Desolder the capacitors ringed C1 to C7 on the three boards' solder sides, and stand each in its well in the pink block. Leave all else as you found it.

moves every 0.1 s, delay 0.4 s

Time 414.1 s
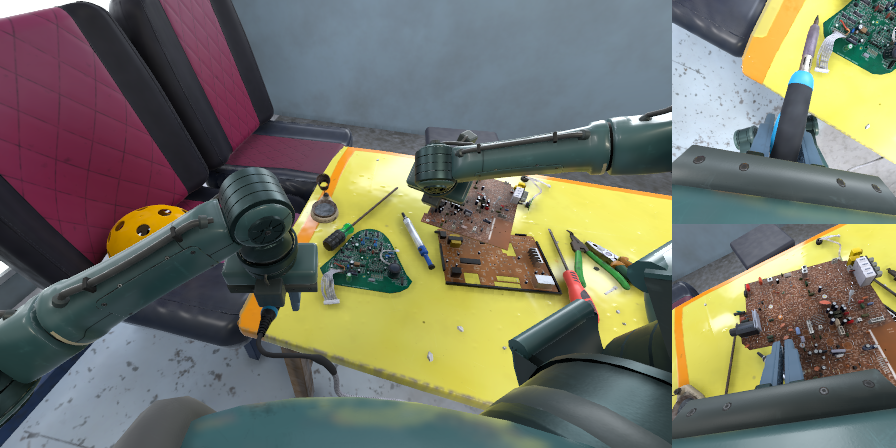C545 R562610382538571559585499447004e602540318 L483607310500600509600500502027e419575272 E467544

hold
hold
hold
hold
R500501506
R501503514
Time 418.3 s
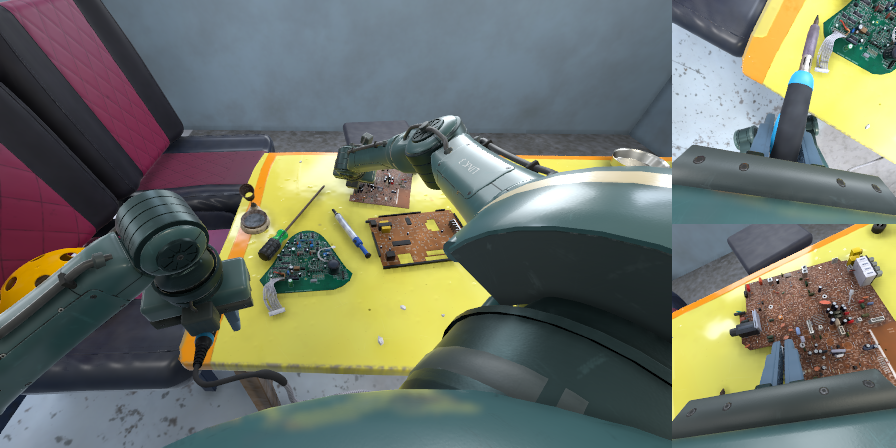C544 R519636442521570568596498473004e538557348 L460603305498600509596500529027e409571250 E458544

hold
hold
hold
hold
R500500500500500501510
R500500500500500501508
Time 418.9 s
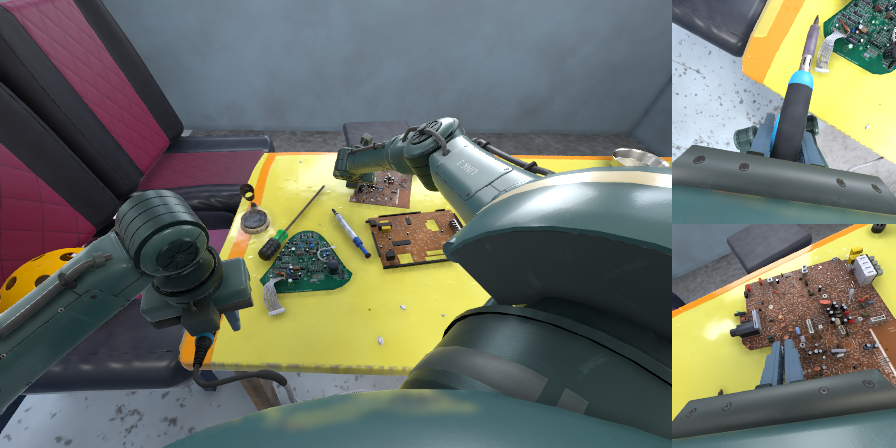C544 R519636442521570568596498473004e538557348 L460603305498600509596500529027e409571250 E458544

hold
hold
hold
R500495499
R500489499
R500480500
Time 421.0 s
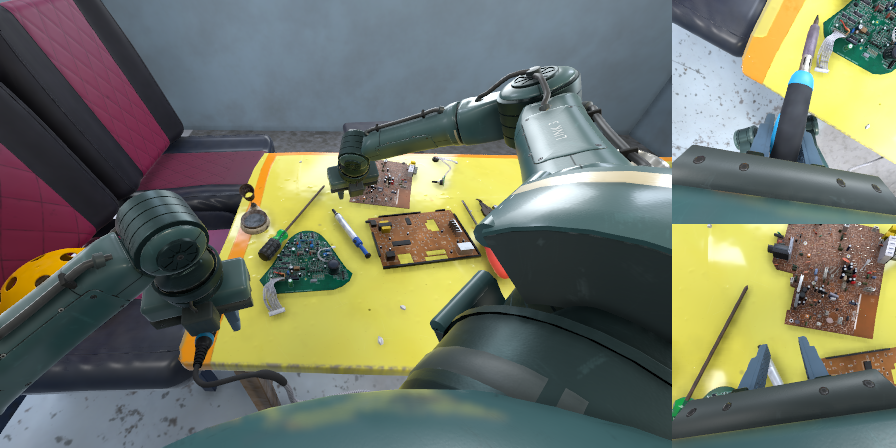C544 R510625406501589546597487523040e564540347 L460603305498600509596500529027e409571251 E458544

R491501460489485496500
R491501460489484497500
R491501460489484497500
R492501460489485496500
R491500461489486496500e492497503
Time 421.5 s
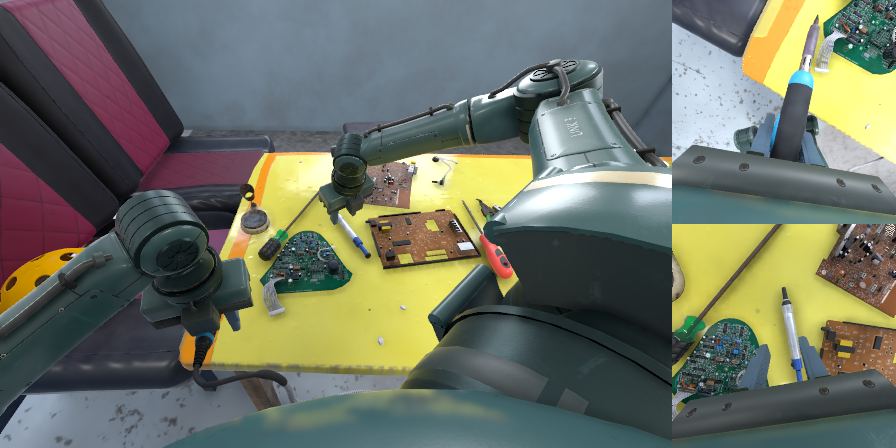C544 R504625382497597524583489554040e569537345 L460603305498600509596500529027e409571250 E458544

R492500464490487497500e492496503 Le500498500
R494500473493489498500
R497500483495493498500
R499500492
R500501497499499500500
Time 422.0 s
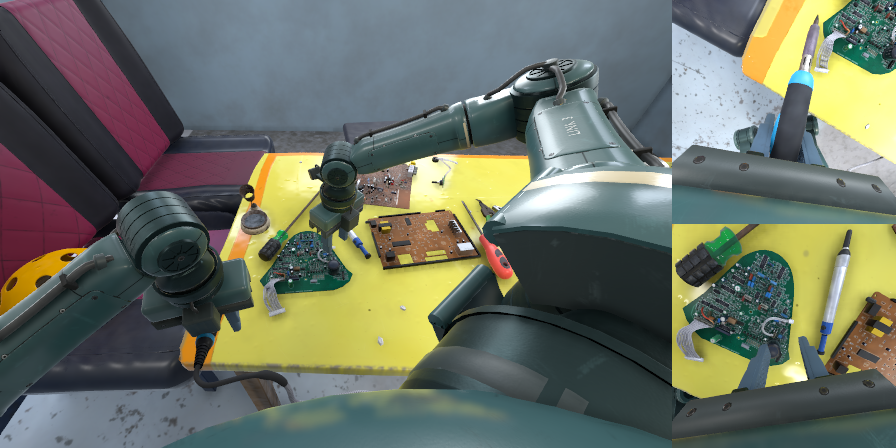C544 R500626361499600503565498576040e566537346 L460603305498600509596500529027e409571250 E458544

hold
R500500500
hold
hold
R499500501
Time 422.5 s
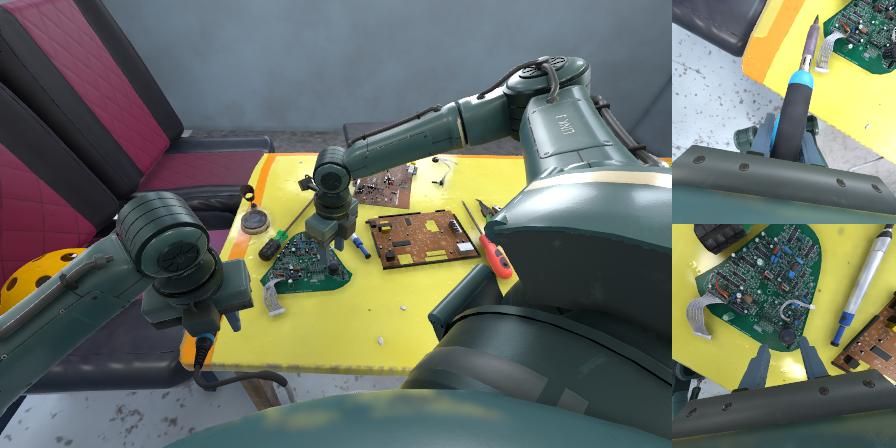C544 R499626357500600499559501581040e565537346 L460603305498600509596500529027e409571250 E458544

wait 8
R500503500
R501507500
R502512501500500499500
R503515501
R502516501500499499500
R501515501501499499500
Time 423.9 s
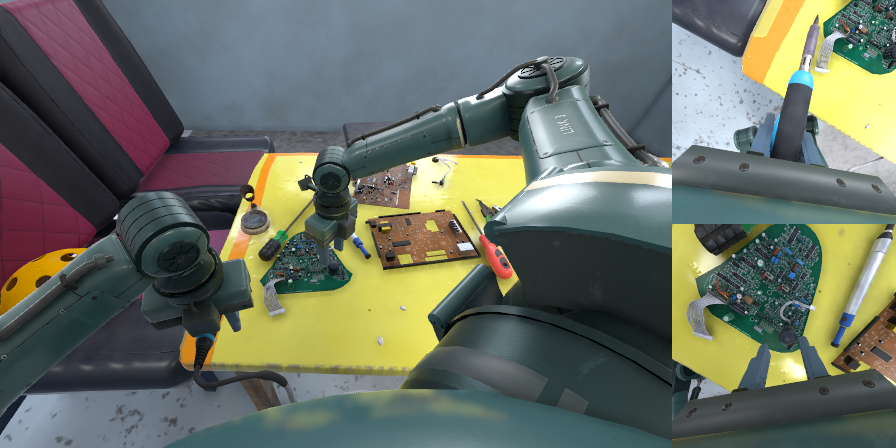C544 R499626357500600499559501580040e565537346 L460603305498600509596500529027e409571250 E458544

R501513500
R500510500
R500507500
R500504500
hold
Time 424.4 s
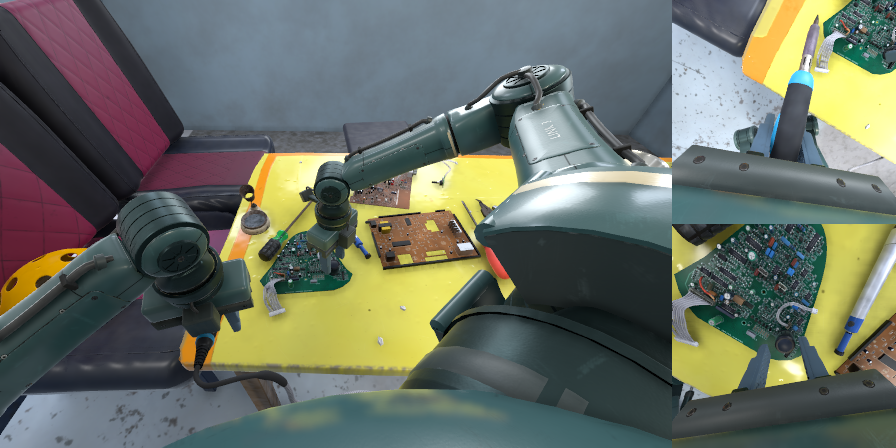C544 R500635357502600499559499581040e562540347 L460603305498600509596500529027e409571250 E458544

hold
R500500500500500500460
hold
hold
hold
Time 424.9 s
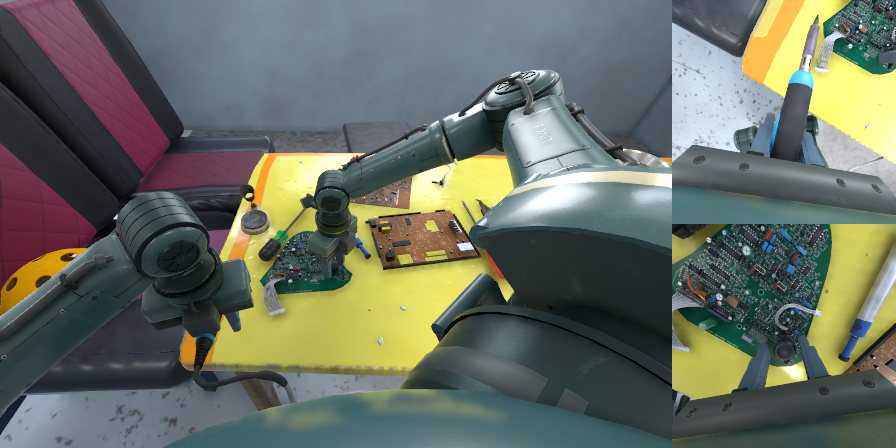C544 R500637357502600500559499581040e561541348 L460603305498600509596500529027e409571250 E458544

hold
hold
hold
hold
hold
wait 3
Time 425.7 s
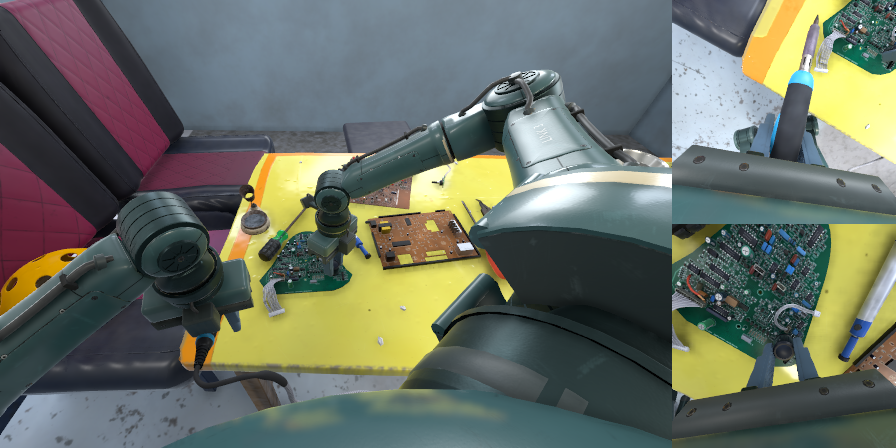C544 R500637357502600500559499581026e561541348 L460603305498600509596500529027e409571250 E458544

hold
R500498500
R500496500
R500493501
R500489501
R500484500
R499480499
R500475500e507489498 Le500500501
R500471500
R501470500
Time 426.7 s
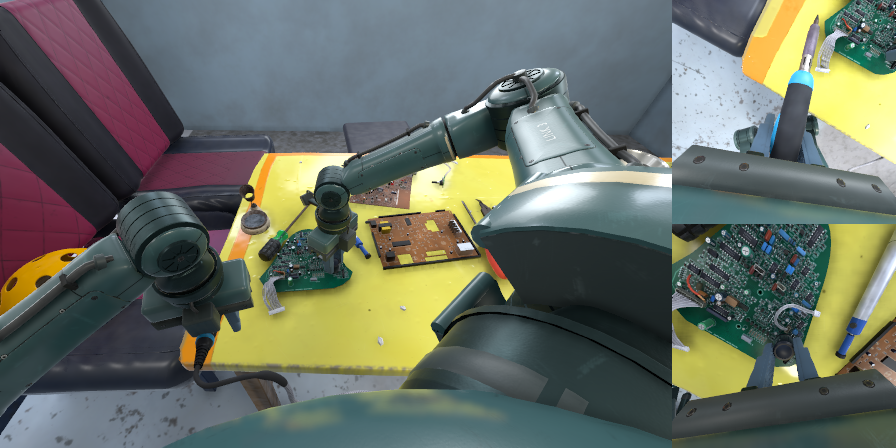C544 R500635357502600499559499581026e562540347 L460603305498600509596500529027e409571250 E458544

R503471502
R511474507
R519477512
R527482517
R531487519
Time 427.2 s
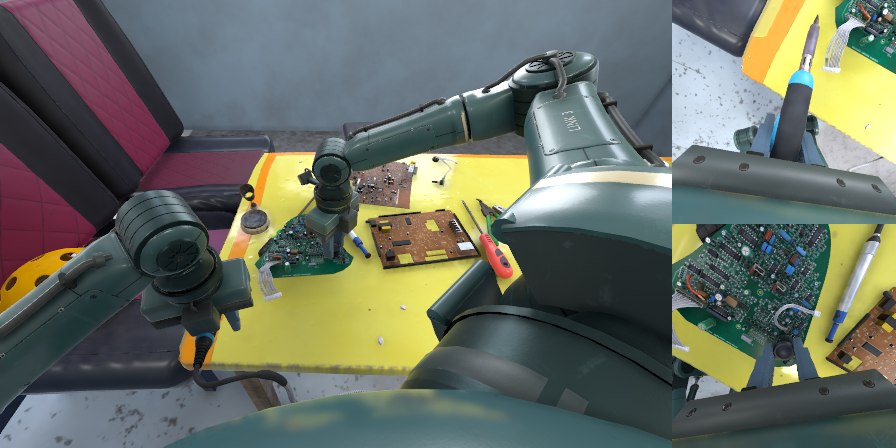C544 R500621357502600500559499581026e567535346 L460603305498600509596500529027e409571250 E458544

R525492516
R517495511
R508497506
hold
hold
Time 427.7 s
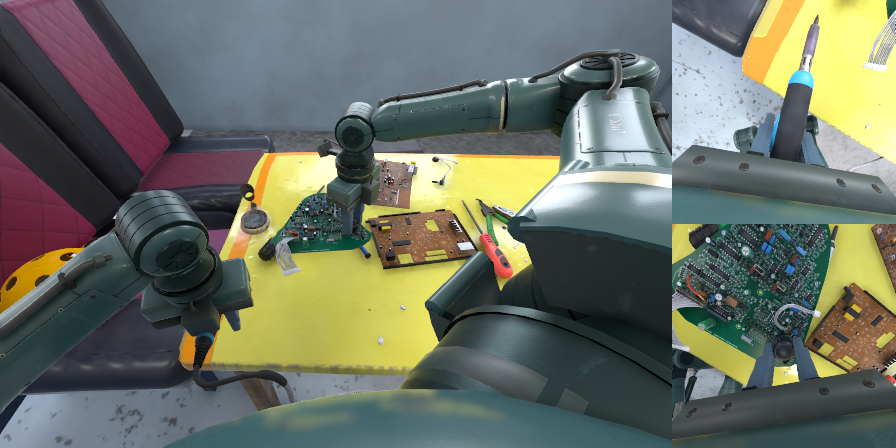C544 R513609365502600499559500581026e580535339 L460603305498600509596500529027e408571250 E458544

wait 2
R500500499500500501500
hold
R500499500
hold
B499499500
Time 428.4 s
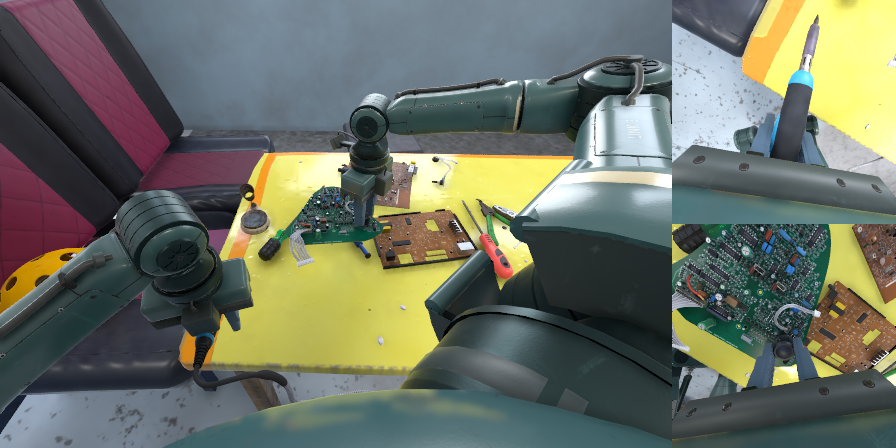C544 R516609367502600499559499581026e581535338 L460603305498600509596500529027e409571250 E458544

B496496499
B492490497
B486484495
B482479493
B478475492
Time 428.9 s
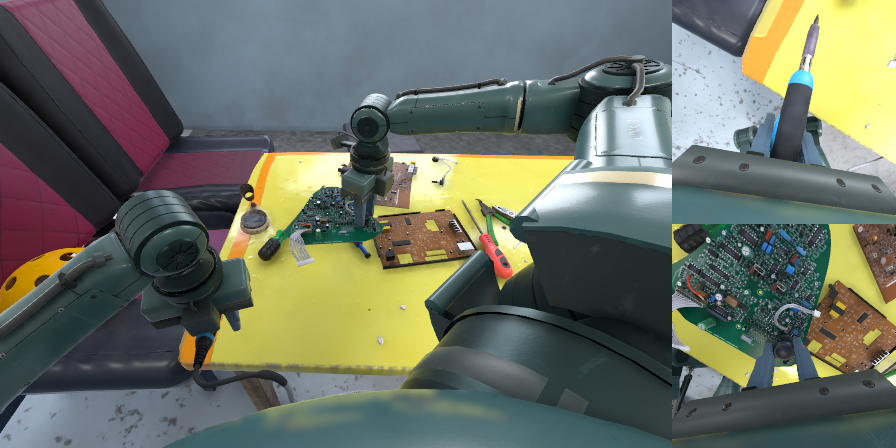C544 R517608367502600499559500581026e582535338 L461603305498600509596500529026e409571251 E458544

B475472491
B472469491
B469466490
B468464489
B468464489
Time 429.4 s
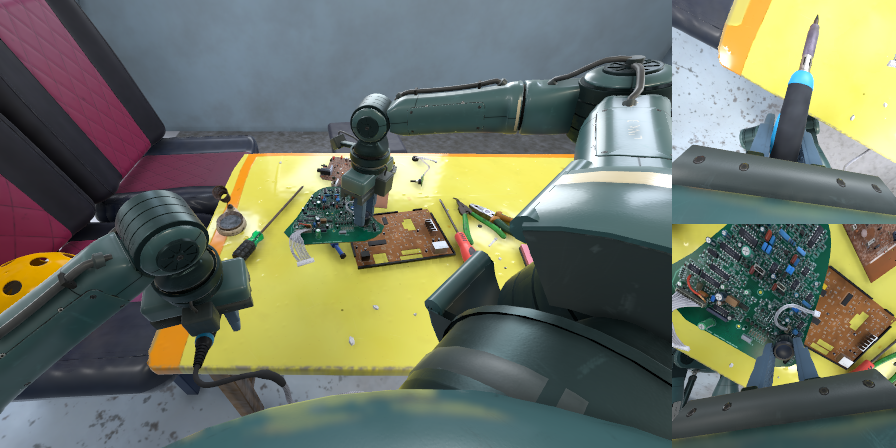C544 R519611364502600499558500581026e583537336 L464605301498600509596500530026e411573246 E458544

B469465489
B469465489
B470467490
B473470491
B476473492
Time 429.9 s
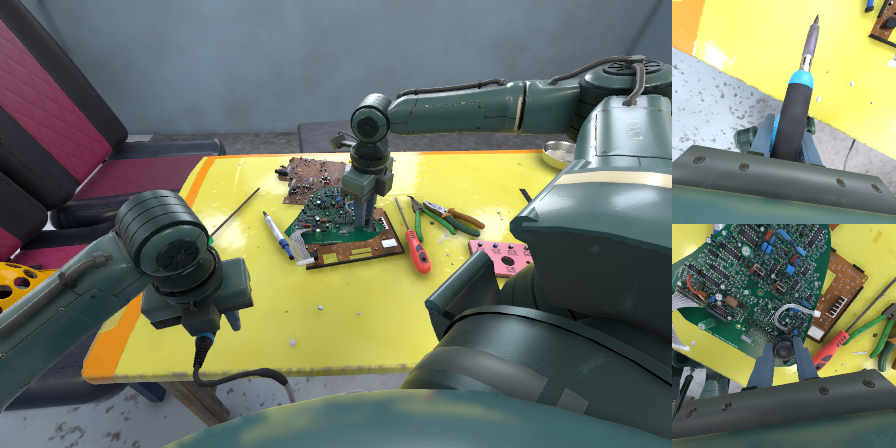C544 R523610364502600499560500580026e588536334 L466604302498600509596500528026e414572248 E458544

B480477493
B484482494
B489487495
B493492497
hold
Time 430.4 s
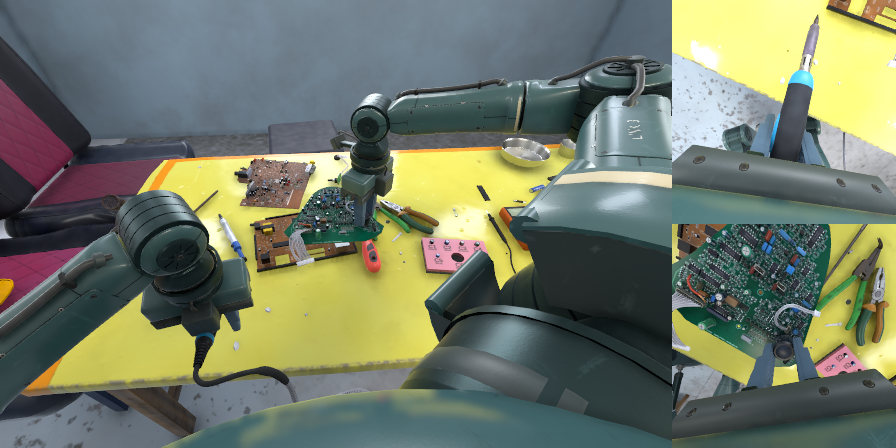C543 R518611364502600499558500581026e582537335 L463605301497600509596500530026e410573246 E458544

B498497499
B495492498
B490486496
B486481495
B483477494
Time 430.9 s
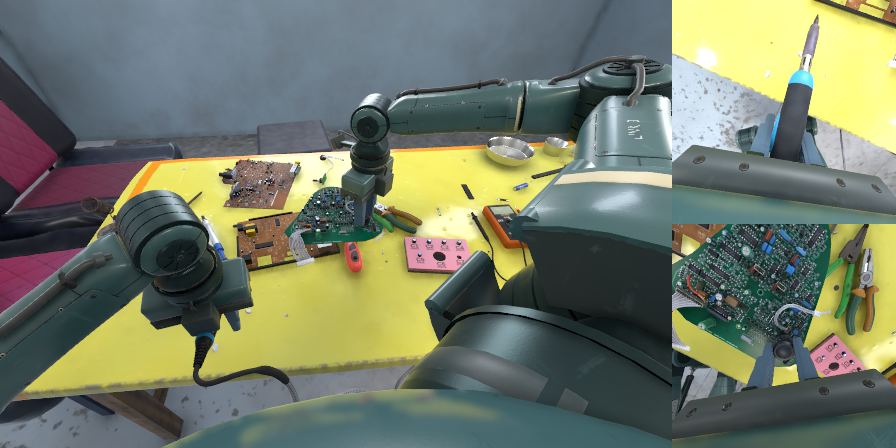C544 R516614369502600499559500580026e581541340 L459609307498600509596500528026e407576254 E458544

B481473492
B479469491
B477466490
B475465490
B474465490
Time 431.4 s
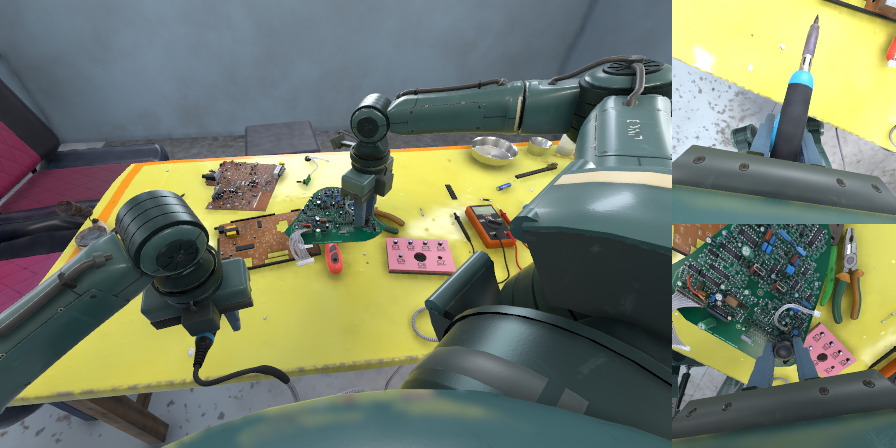C543 R516613368502600499559500580026e579540339 L460608306498600509596500528026e406575252 E458544

B474464490
B475464490
B476465490
B477467490
B478470491
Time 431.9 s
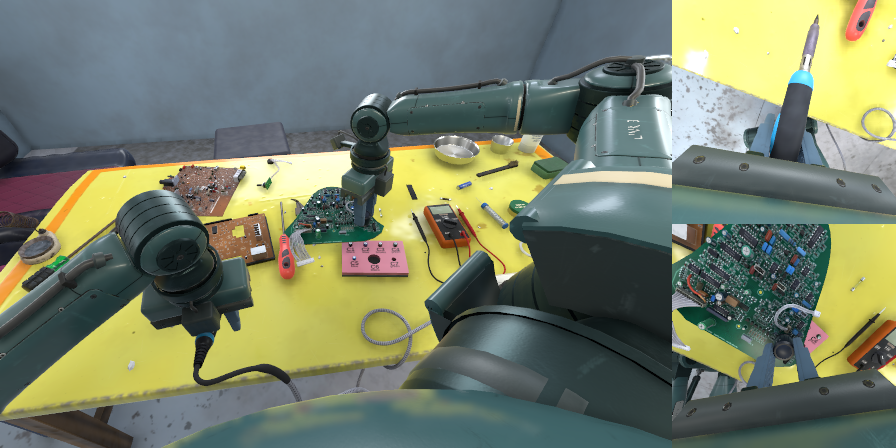C544 R519608364502600499560500580026e584534334 L462602303498600509596500527026e410570249 E458544

B480473492
B483477493
B487481494
B491486496
B494491498
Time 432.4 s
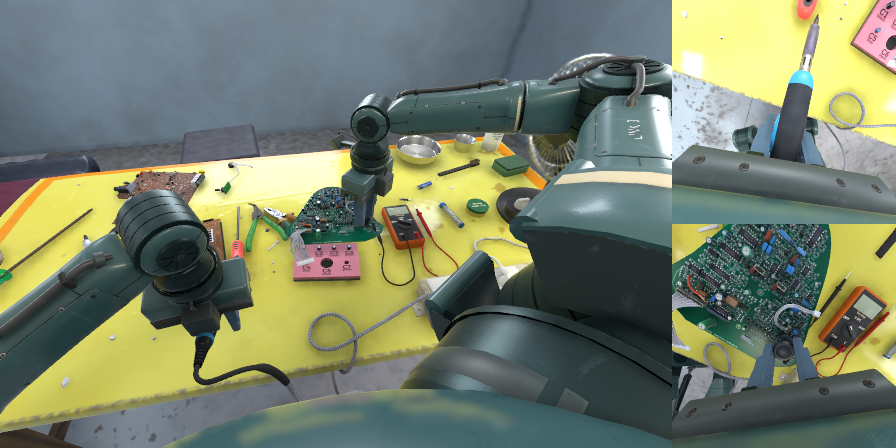C544 R519610362502600499560500580026e585536332 L463604300498600509596500528026e411572246 E458544

hold
hold
hold
hold
hold
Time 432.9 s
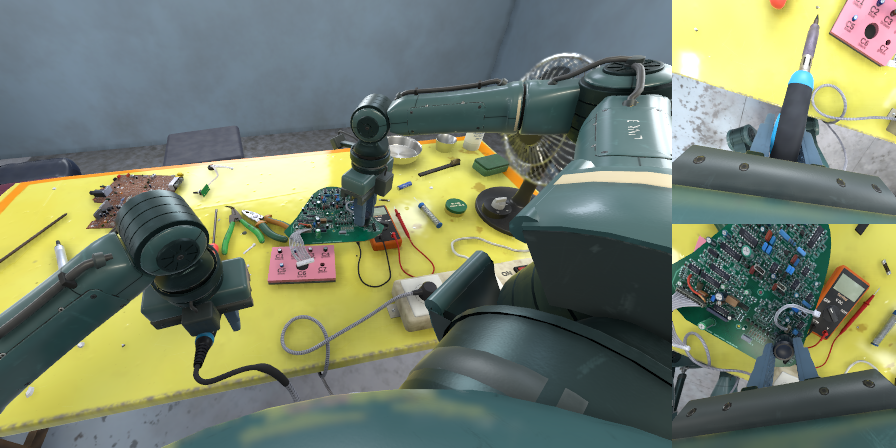C544 R517615364502600499559500581026e582542335 L461610302497600508596500529026e409577248 E458544

E507500
E530501
E562502
E590503
E603503
E595503
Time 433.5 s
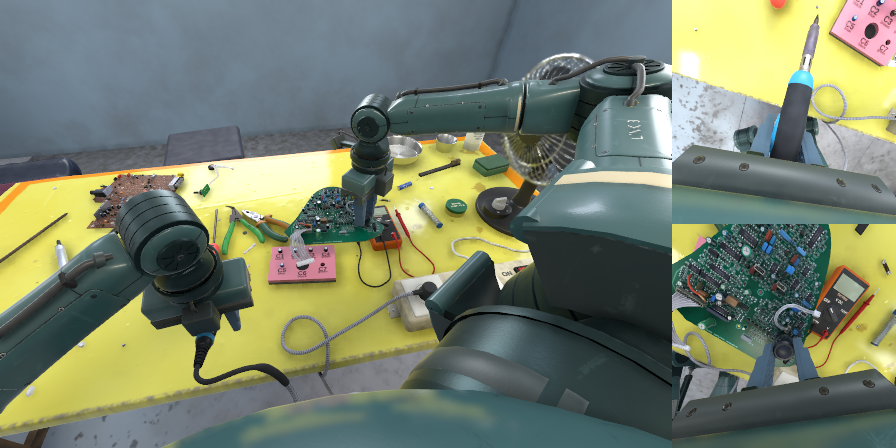C544 R517615364502600499559500581026e582542335 L461610302498600509596500529026e409577248 E458544

E567502
hold
hold
hold
hold
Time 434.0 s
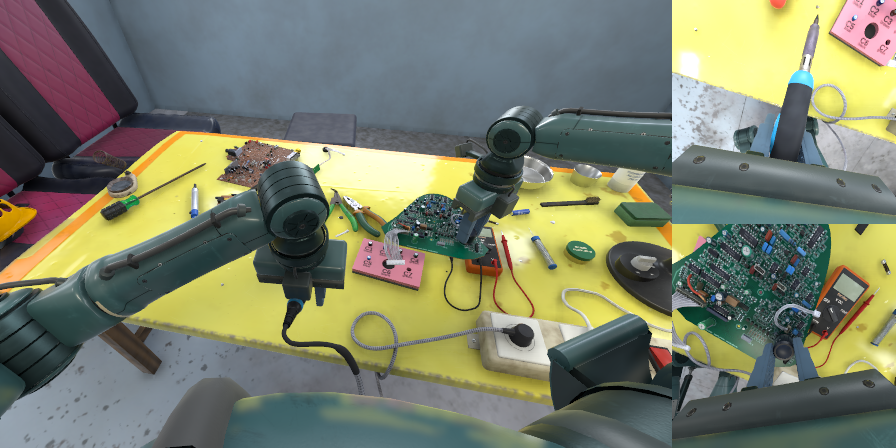C545 R564607355501600498584500554026e614534304 L489602317501600509600500492026e421569285 E485545

hold
hold
R497499499 L493503498501503499500e489497500
R493499498500501500500 L485507496502506498500e477499496
R488499498501502500500 L473513493502510497500e463505489
R484499497501503501500 L464518490503514496500
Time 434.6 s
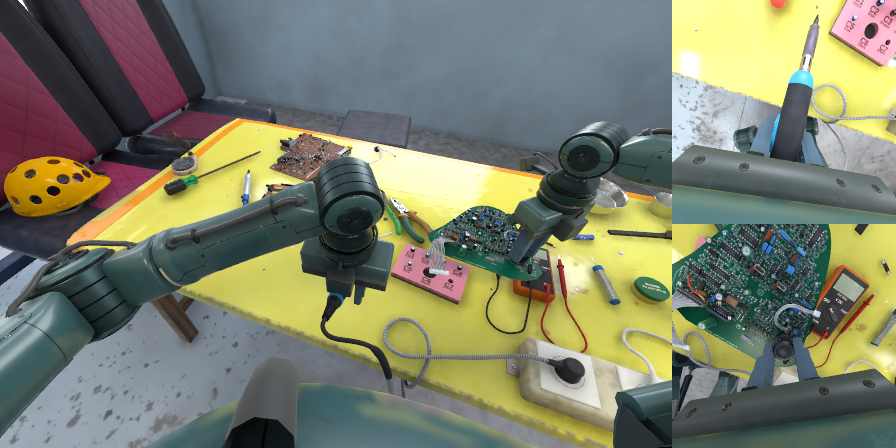C545 R585614339501600498593500538026e625540280 L504608316502600509597500474026e432576297 E490545

R481499496500503501500 L459522489504516495500
R479499496500504501500 L457523490505517495500
R479499495500504500500 L456524490504518495500
R480499495501503500500 L457524491504518495500
R480499496501503501500 L459524493504518495500
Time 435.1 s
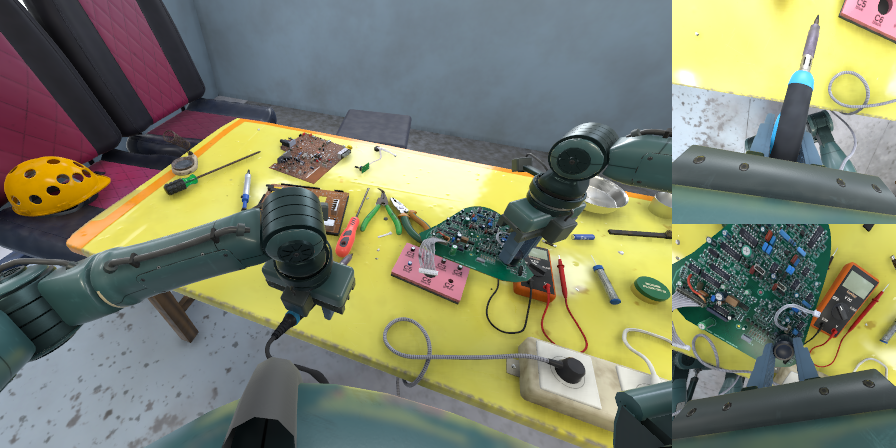C545 R579613338501600499594500534026e624540281 L491614312510599512591496458027e417577292 E490545

R480500496500504501500 L459524494505518495500
R479499496500504501500 L461523495505518495500
R480499496501503501500 L462523496504519495500
R480499496501503501500e492495511 L463524497504519495500
R480499495500504500500 L464523497505518495500
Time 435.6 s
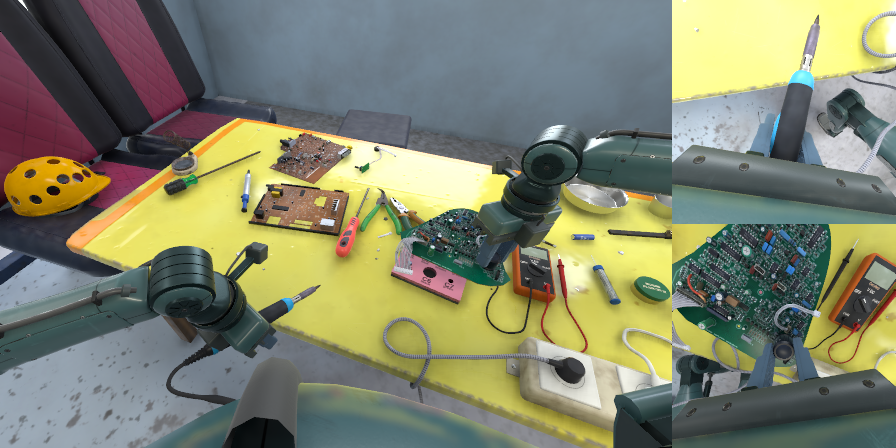C545 R567613335501600499596500527026e621539288 L466629307526595516569493428027e384578265 E490545

R480498496500504500500 L465523498505518495500
R479499495500503501500 L466523498505518495500
R475500496501503501500 L469523499505518495500
R470501496501503500500 L473522499506517494500
R461502496 L483519498508514493500
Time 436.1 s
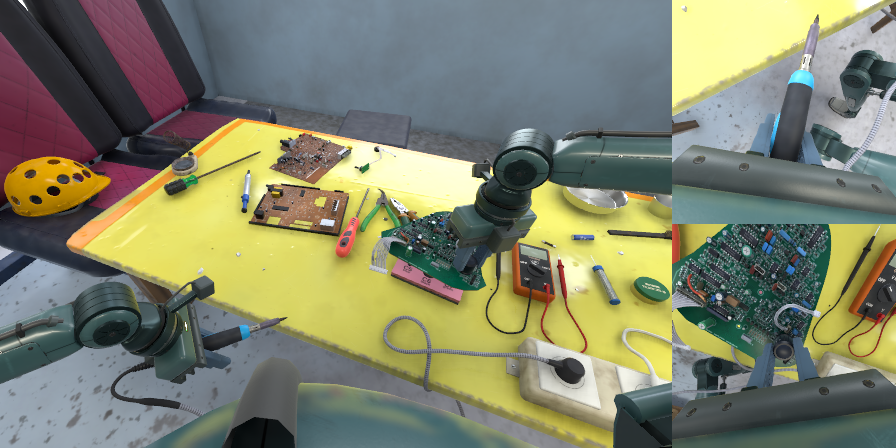C545 R557613333501600500598500521026e618538293 L448641306538591514544495411027e374572250 E490545

R452503496e466497532 L493516497511511492500
R447503496500500501500e459497533 L503513496513508491500
R445504496e456499531 L509511495514505489500
R444504496500500501500e453501528 L513509495515504488500
R445504497 L513508496516504489500
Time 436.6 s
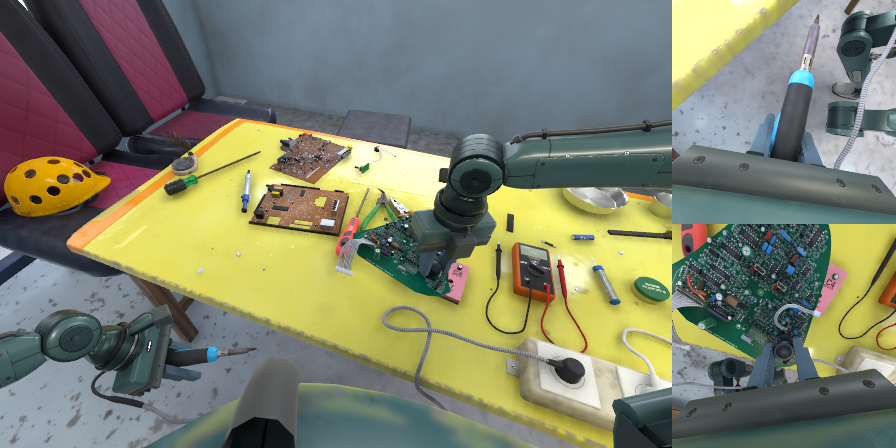C545 R540614331501600501599499517026e609537303 L436653305552584512518504402027e371571242 E490545

R445504497500500501500 L515507497516504489500
R445504496 L515507497515504489500
R444504496e448504512 L516506497516504489500
R445504496 L515504498516504489500
R445505495 L516502498516503488500e524530480
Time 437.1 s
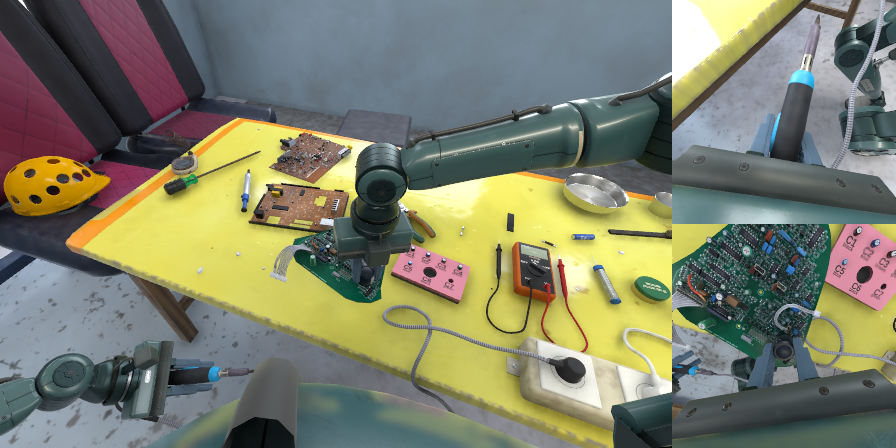C545 R511616329501600500599499517026e584536319 L441658302569567528513527405027e372576235 E490545

R447507492 L516501498516503488500e531532480
R450510489 L516502497515504489500e535534481
R455511487500500501500 L516501498515504489500e536533485
R467509489 L516499498515503489500e535528490
R479506492 L515498497513502490500e532522495
